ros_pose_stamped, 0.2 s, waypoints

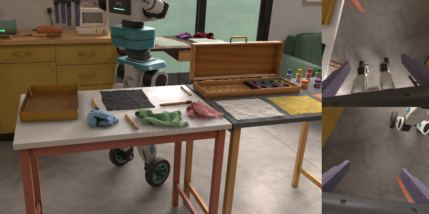R 300 -380 284, 0 0 -100, 0 100 0, 128. L 433 -81 326, 0 0 -100, 0 -100 0, 128. Base. Camera 1592 1763 618, -68 -65 -35, -70 71 3
right_pose: {position: {x: 0.2999, y: -0.3799, z: 0.2838}, orientation: {x: 0.000, y: 1.000, z: 0.000, w: 0.000}}
right_gripper: {position: 0.1280}
left_pose: {position: {x: 0.4335, y: -0.0815, z: 0.3262}, orientation: {x: 1.000, y: 0.001, z: 0.000, w: 0.000}}
left_gripper: {position: 0.1280}
base: {forward: 0.0000, left: 0.0000, turn_left: 0.000}

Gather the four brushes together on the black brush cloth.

right_pose: {position: {x: 0.2998, y: -0.3794, z: 0.2840}, orientation: {x: 0.000, y: 1.000, z: 0.000, w: 0.000}}
left_pose: {position: {x: 0.4333, y: -0.0810, z: 0.3262}, orientation: {x: 1.000, y: 0.001, z: 0.000, w: 0.000}}
base: {forward: 0.0561, left: 0.0004, turn_left: 0.000}
